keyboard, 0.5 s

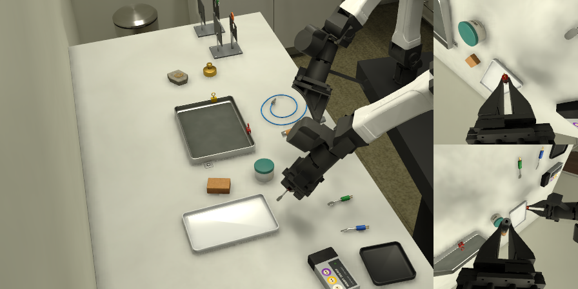R 205 966 1214, -39 73 -56, -4 -62 -78, 14. L 117 1031 1035, -55 83 8, 70 51 -50, 10. Camera 1112, -4 65 76, 100 6 0

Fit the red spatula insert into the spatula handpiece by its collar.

R> d5 r20 s58 k15 e3 l9 x10 L> a12 r20 i18 e3 j6 x10
